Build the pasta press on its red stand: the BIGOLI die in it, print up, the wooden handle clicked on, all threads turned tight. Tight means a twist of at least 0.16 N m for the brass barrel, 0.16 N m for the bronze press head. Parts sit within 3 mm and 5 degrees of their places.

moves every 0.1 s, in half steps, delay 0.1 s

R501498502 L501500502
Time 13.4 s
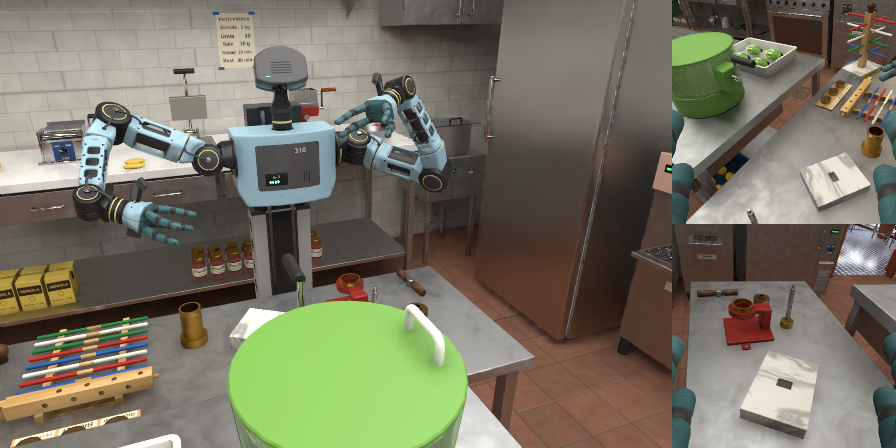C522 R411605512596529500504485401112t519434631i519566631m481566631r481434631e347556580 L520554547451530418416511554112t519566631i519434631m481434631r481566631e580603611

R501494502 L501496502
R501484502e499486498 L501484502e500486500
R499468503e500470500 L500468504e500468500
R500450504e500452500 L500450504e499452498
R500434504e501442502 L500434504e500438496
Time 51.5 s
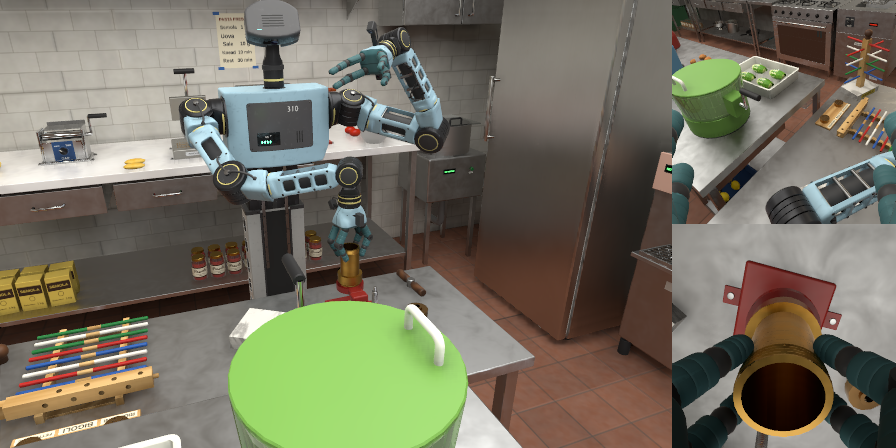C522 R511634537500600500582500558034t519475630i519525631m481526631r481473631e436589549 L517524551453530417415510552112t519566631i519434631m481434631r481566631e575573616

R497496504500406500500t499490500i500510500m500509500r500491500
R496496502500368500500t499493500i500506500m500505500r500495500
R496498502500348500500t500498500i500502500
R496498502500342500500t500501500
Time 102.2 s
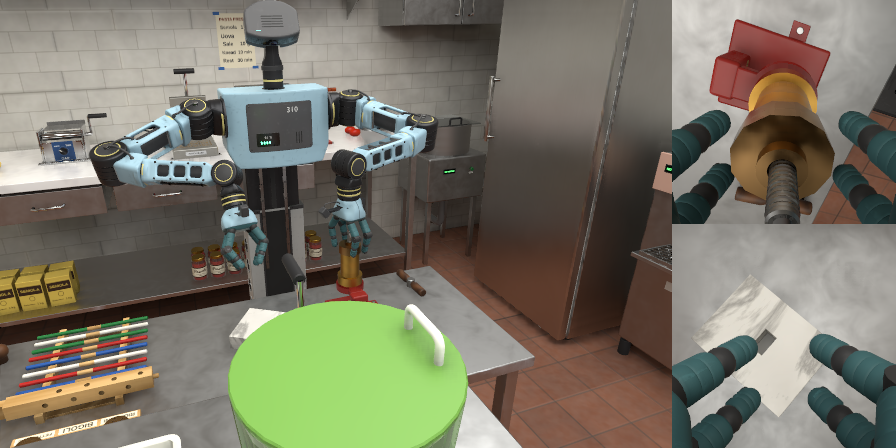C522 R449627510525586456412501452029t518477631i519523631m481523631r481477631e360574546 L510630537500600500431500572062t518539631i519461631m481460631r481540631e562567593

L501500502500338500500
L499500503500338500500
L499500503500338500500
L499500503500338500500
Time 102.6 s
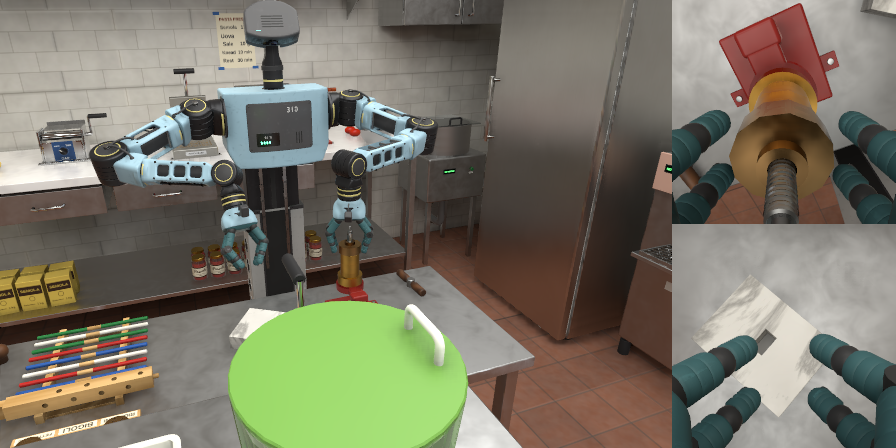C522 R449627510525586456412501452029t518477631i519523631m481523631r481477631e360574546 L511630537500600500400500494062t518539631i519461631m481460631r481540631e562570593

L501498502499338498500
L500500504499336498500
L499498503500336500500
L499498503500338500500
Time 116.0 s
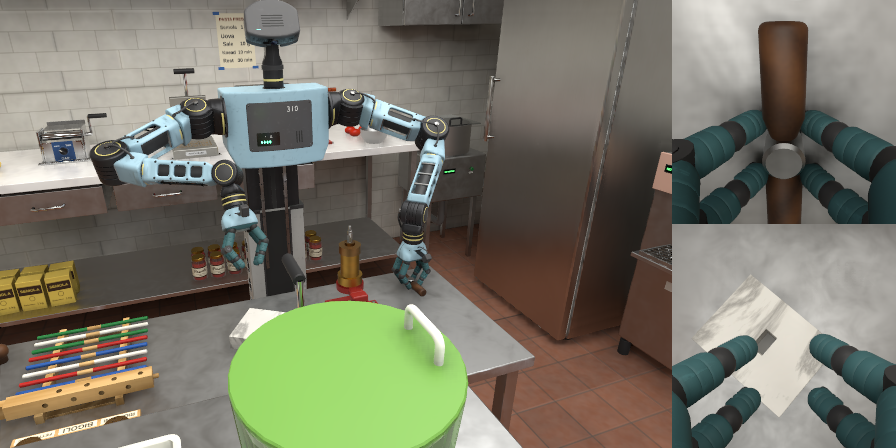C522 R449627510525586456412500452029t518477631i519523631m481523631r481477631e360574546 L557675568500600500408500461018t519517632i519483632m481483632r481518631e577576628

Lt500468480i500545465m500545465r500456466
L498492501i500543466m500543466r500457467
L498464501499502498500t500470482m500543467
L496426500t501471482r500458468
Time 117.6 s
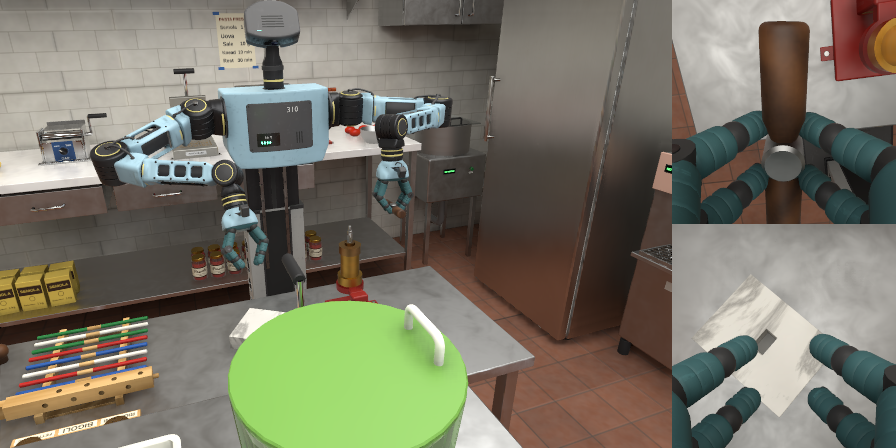C522 R449627510525586456412500452029t518477631i519523631m481523631r481477631e360575545 L539610561504599489402502481013t518514630i519485631m481485630r481515630e580558630

L347466441507550501500
L346504439517548503500
L365534447521540503500
L392544461521528501500
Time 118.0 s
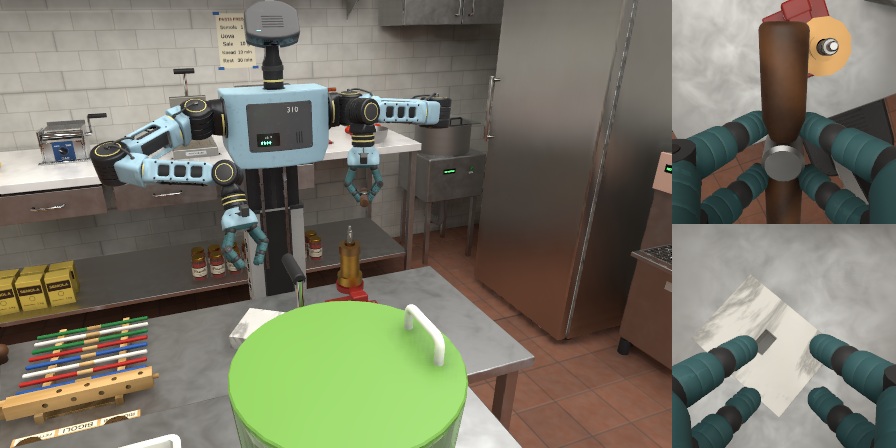C522 R449627510524586456412500452029t518477631i519523631m481523631r481477631e360575545 L518601552502600491400502506013t518514630i519485631m481485630r481515630e573556608

L432536476514516502500
L464522491507508501500
R502498504
hold
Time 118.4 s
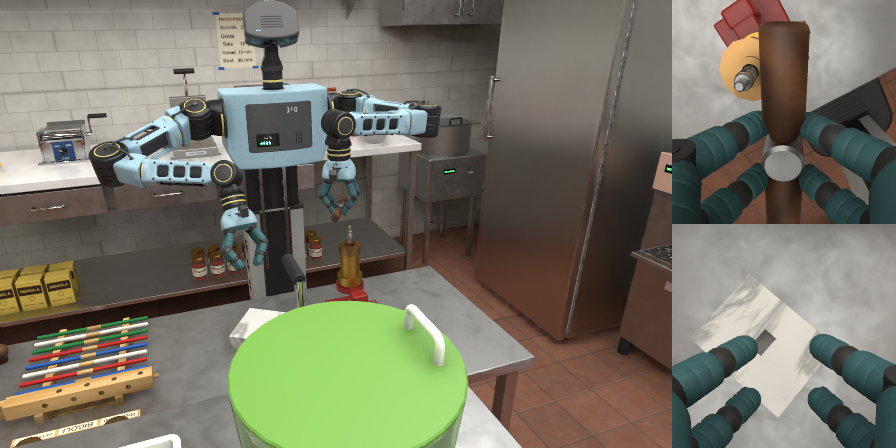C522 R449627510525586456412501452029t518477631i519523631m481523631r481477631e360575545 L504607546501600500402501519013t518514630i519485631m481485630r481515630e564558594

Lt501472483m500543466
L500500500498500501500
hold
hold
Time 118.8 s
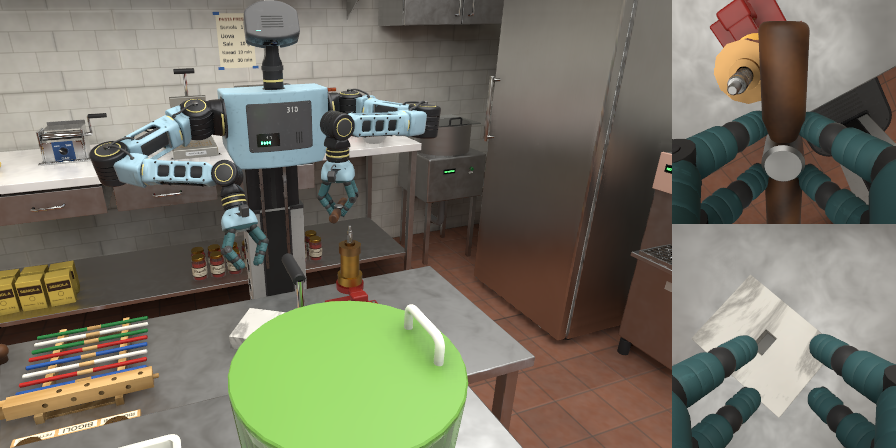C522 R449627510525586456412501452029t518477631i519523631m481523631r481477631e360575545 L504607546500600500402500519013t519514630i519485631m481485630r481515630e564559593

L515498486
L529498469
L542502454
L543508451
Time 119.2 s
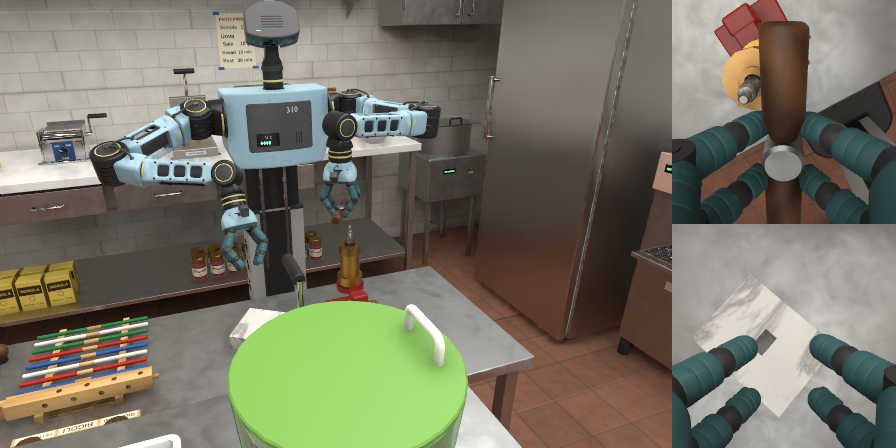C522 R449627510525586456412501452029t518477631i519523631m481523631r481477631e360575545 L506607544500600500402500519013t519514630i519485631m481485630r481515630e564559593

L533518463
L519526479
L507530492
L502526499
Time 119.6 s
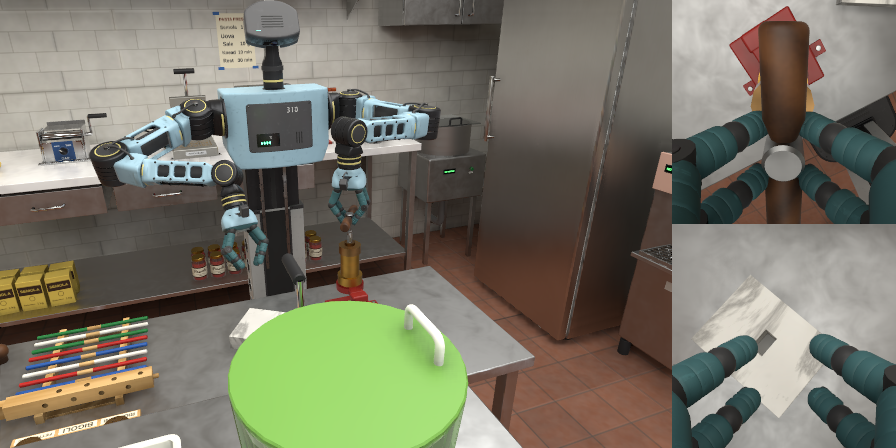C522 R449627510525586456412501452029t518477631i519523631m481523631r481477631e360575545 L511610538500600500402500519013t519514630i519485631m481485630r481515630e564560593

L501518502
hold
hold
hold
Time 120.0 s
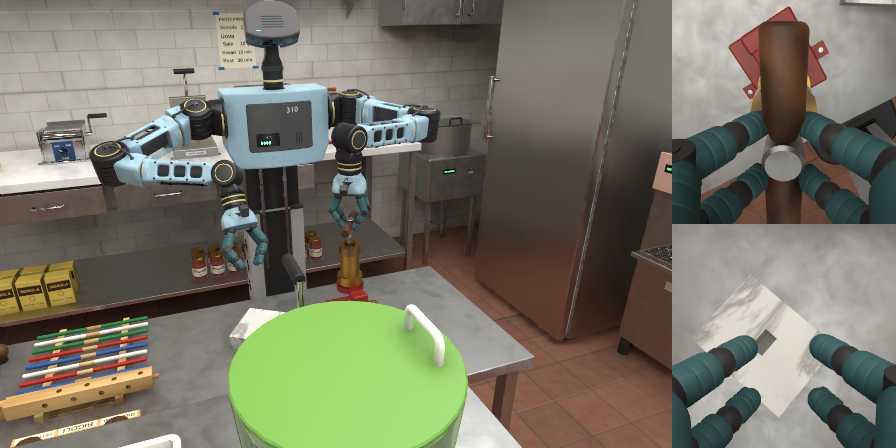C522 R449627510525586456412501452029t518477631i519523631m481523631r481477631e360575545 L511613537500600500402500519013t519514630i519485631m481485630r481515630e563561593

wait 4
L502498504
hold
hold
hold
L499510503
L499520503t500472484i499543465r499458468
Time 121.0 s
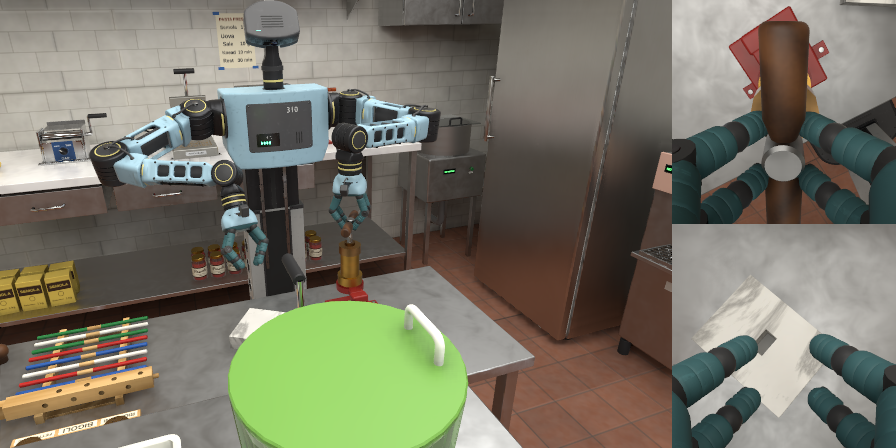C522 R449627510525586456412501452029t518477631i519523631m481523631r481477631e360575545 L511613538500600500402500519013t519514630i519485631m481485630r481515630e564561593

L499528503e496508497
L501528502e496508497
L502528504e501504502
L502524504t500471482i500542467m500542467
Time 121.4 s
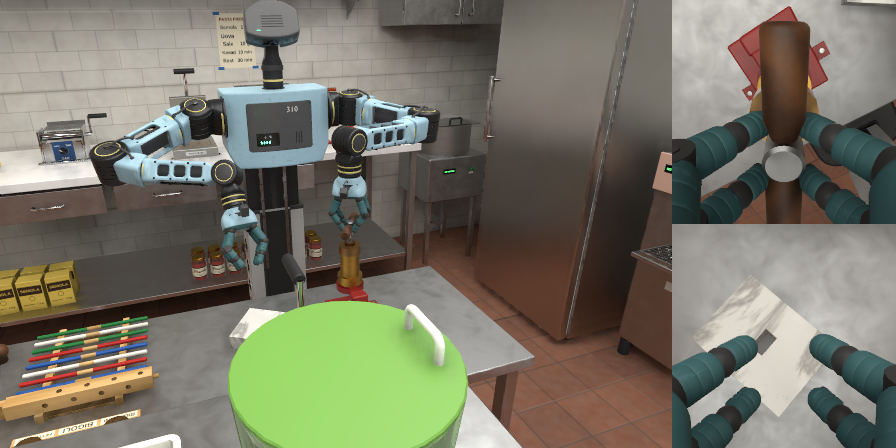C522 R449627510525586456412501452029t518477631i519523631m481523631r481477631e360574545 L511615537500600499402500519013t518514630i519486630m481485630r481515630e564562593

L502516504
L502506504
L502496504
L502490504
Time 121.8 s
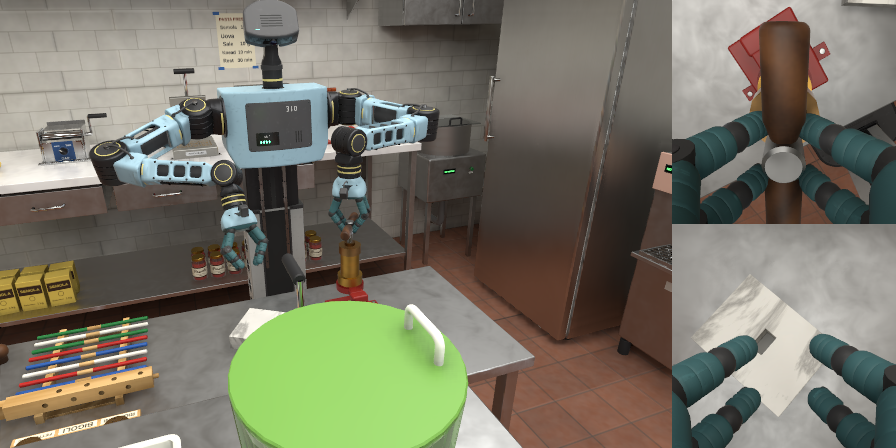C522 R449627510525586456412501452029t518477631i519523631m481523631r481477631e360574545 L511615537500600499402501519012t518514629i519485630m481485630r481515630e564561593

L502488504
hold
hold
hold
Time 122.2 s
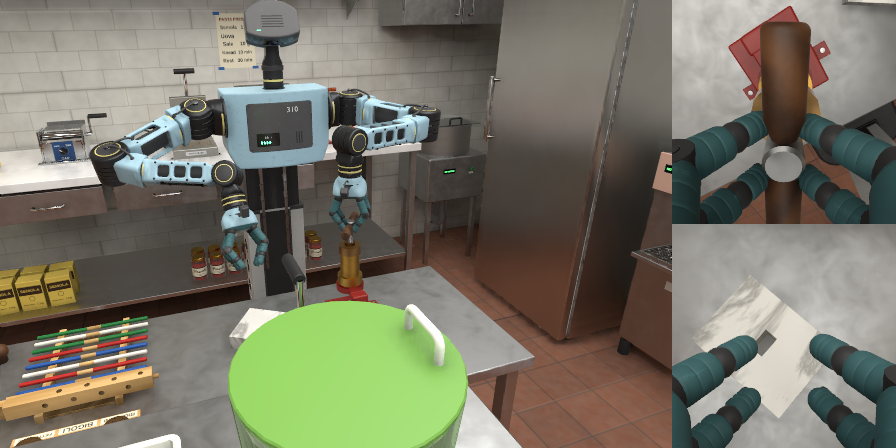C522 R449627509525586456412501452029t518477631i519523631m481523631r481477631e360574545 L511615537500600500402500519013t518514629i519485630m481485630r481515630e564561594

hold
hold
L499500503
L499502503
L499504503
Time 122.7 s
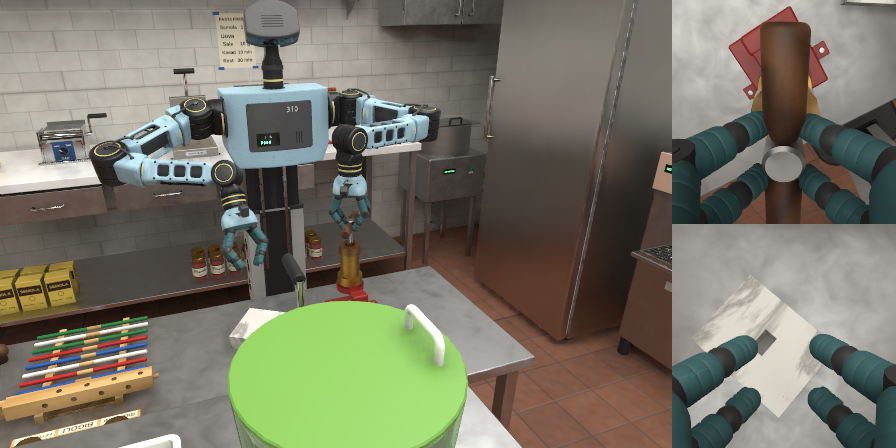C522 R449627510525586456412501452029t518477631i519523631m481523631r481477631e360574545 L511614537500600500402500519013t518514629i519485630m481485630r481515630e564560594

hold
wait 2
Lt501477488i500535478m500535478r500466479
Lt500492497i500513495m500513495r500487495
Lt500501500i500499500m500499500r500501500
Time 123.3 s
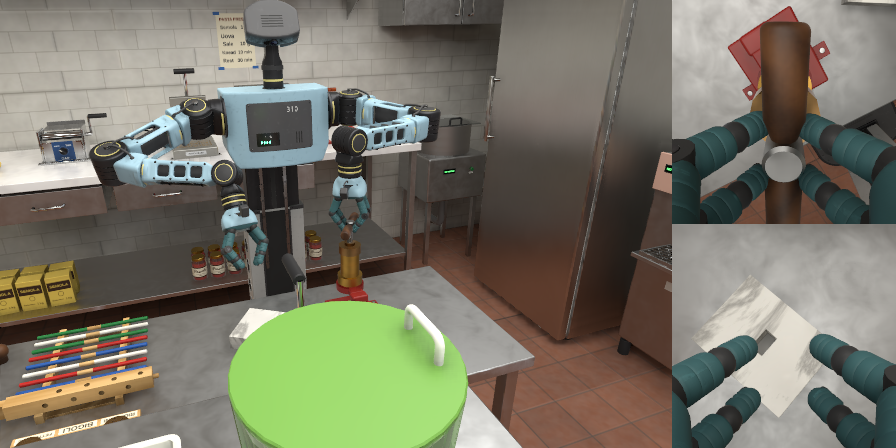C522 R449627510525586456412501452029t518477631i519523631m481523631r481477631e360574546 L511615537500600500402500519014t518515630i519485630m481485630r481515630e564561593

Lt500503500i500497500m500497500r500503500
Lt500504500i500495500m500496500r500505500
Lt500512501i500488500m500488500r500512500
Lt501513501i500488500m500488500r500513500
Lt501509501i500492500m500492500r500509500
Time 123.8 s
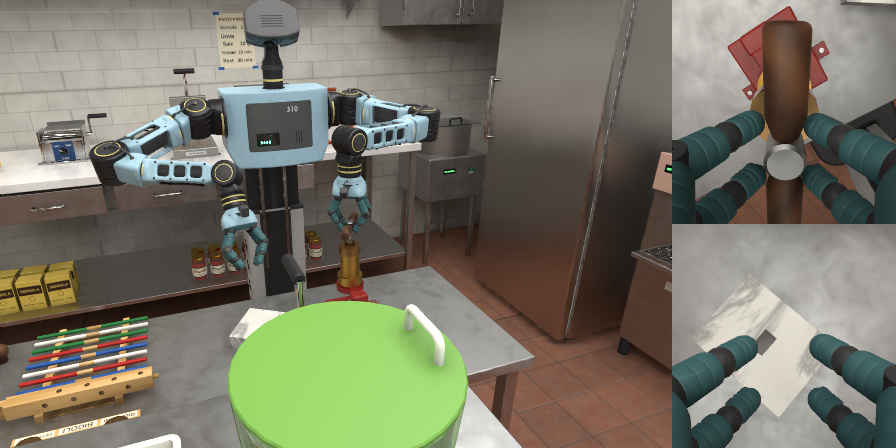C522 R449627510525586456412501452029t518477631i519523631m481523631r481477631e360574545 L511615537500600500402500519025t518521630i519479631m481479631r481521630e564561593

Lt501503500r500503500
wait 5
L500494504
L502468504
L506440504497498499500
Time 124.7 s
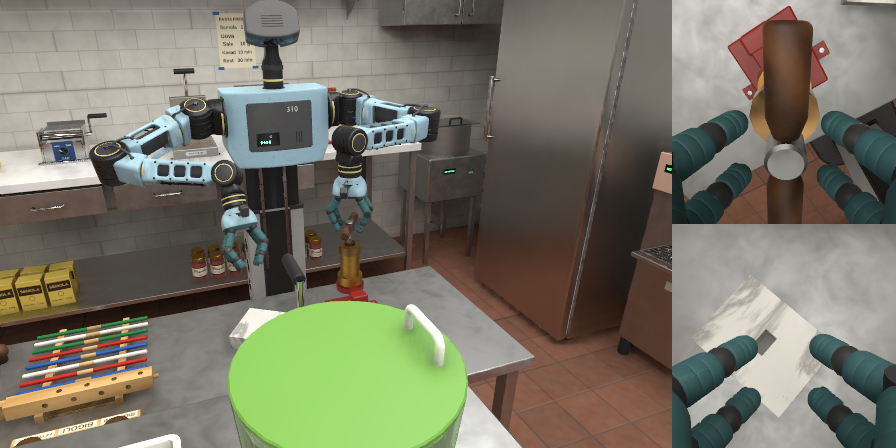C522 R449627510525586456412501452029t518477631i519523631m481523631r481477631e360574545 L511615538500600500402500519041t519529631i519471631m481471631r481529631e564561593

L530420511480490497500
L563418522461482493500
L602434533445468490500
L632456543441458490500
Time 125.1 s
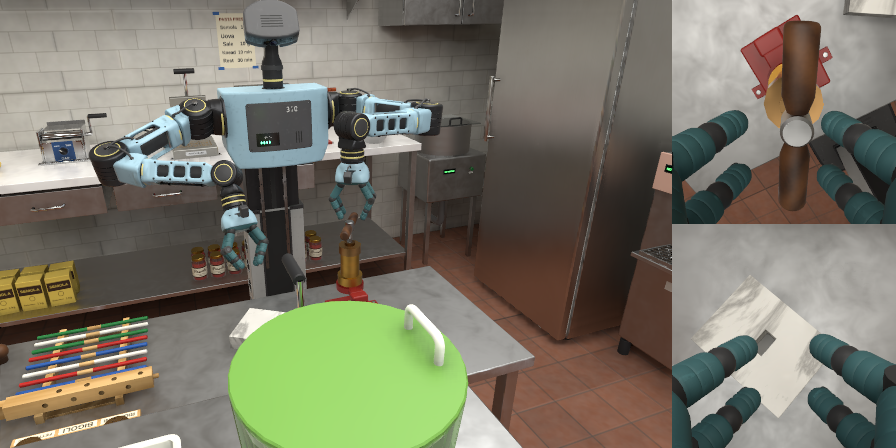C522 R449627509525586456412501452029t518477631i519523631m481523631r481477631e360574546 L514605538502600492401503515041t519529631i519471631m481471631r481529631e567557598

L650480547449452488500
L654502547459450490500
L651526545469452491500
L642544540474456493500
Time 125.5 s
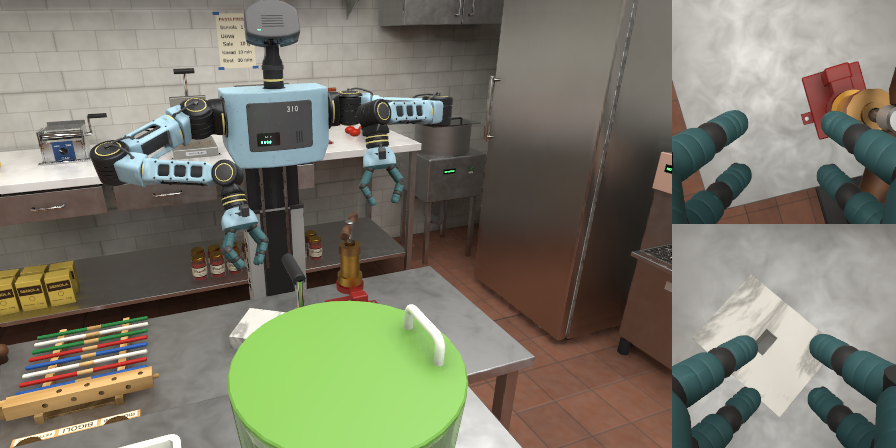C522 R449627510525586456412501452029t518477631i519523631m481523631r481477631e360574546 L536600544512593465401510491042t519529631i519471631m481471631r481529631e578556621

L621552535479466495500
L595550528482476496500
L559536519
hold
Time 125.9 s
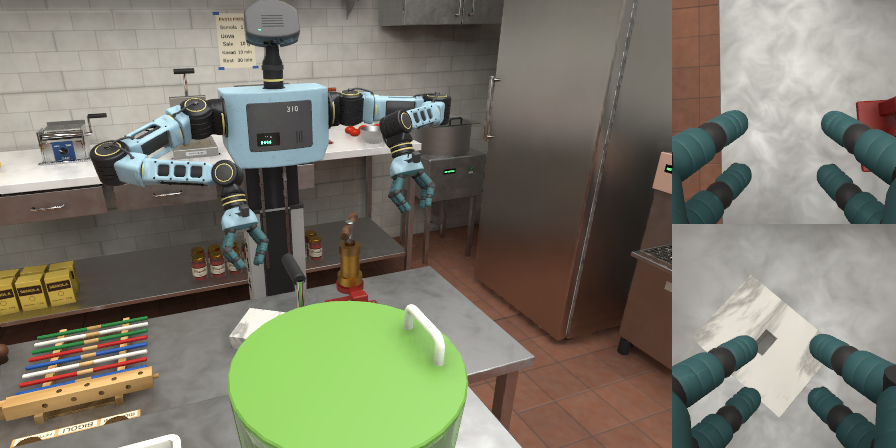C522 R449627510525586456412501452029t518477631i519523631m481523631r481477631e360574545 L556607549522588457405509470042t519529631i519471631m481471631r481529631e580558640

L510508506
hold
hold
hold
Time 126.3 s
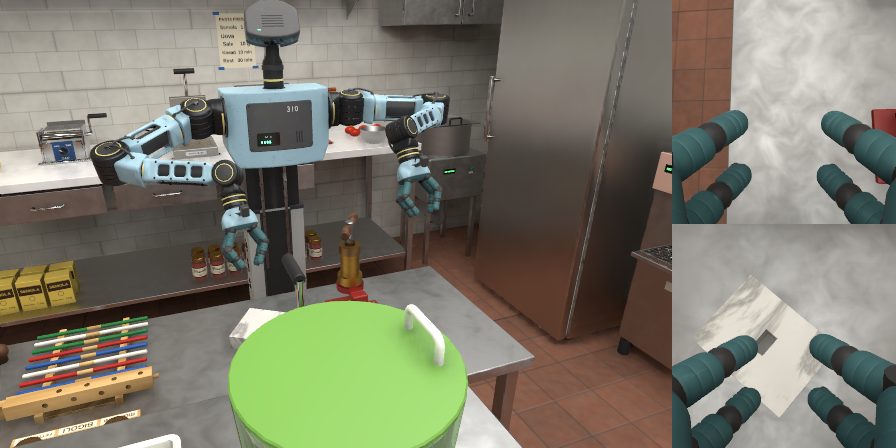C522 R449627510525586456412500452029t518477631i519523631m481523631r481477631e360574545 L560610550524586456406509467042t519529631i519471631m481471631r481529631e580559643

hold
hold
hold
hold
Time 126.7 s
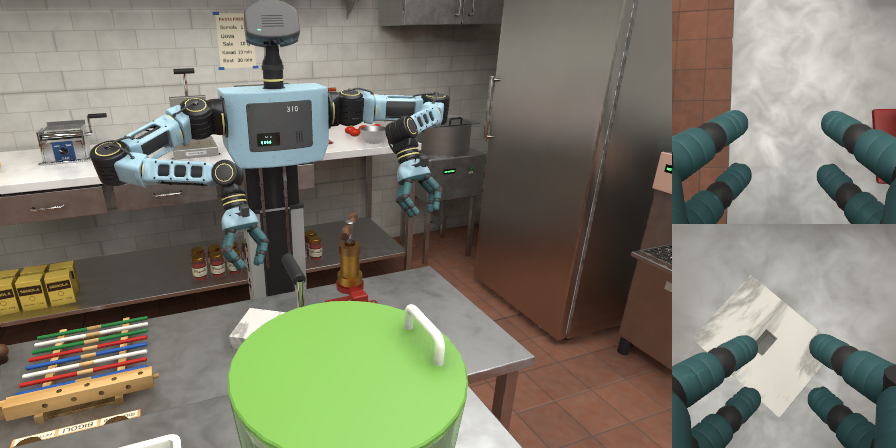C522 R449627510525586456412500452029t518477631i519523631m481523631r481477631e360574545 L560610550524586456406509467042t519529631i519471631m481471631r481529631e580559643

hold
hold
hold
hold
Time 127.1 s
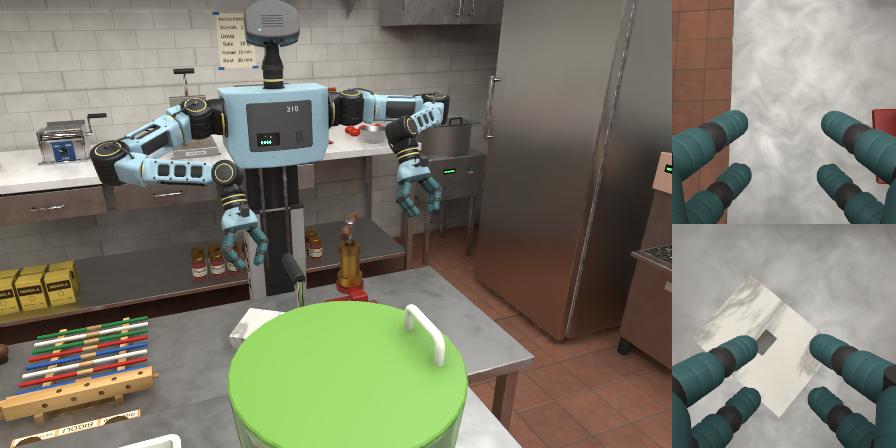C522 R449627510525586456412500452029t518477631i519523631m481523631r481477631e360574545 L560610550524586456406509467042t519529631i519471631m481471631r481529631e580559643

done
